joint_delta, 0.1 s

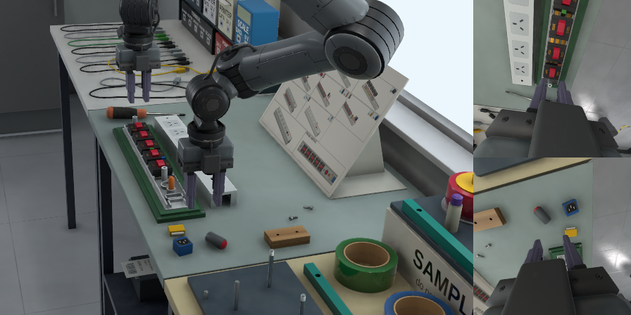R joints 54 27 -127 119 -54 -53 -92, 123 -138 78, 0 0 -100, -100 5 0, 42. L joints 45 75 -122 132 -23 -51 26, 101 300 120, 0 0 -100, -100 1 0, 25. Torso joints 638. Base. Camera -280 -1317 786, 33 83 -44, 94 -34 5

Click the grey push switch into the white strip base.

R493540502501536495254500 L499498499497502500499500 T501 B500500500
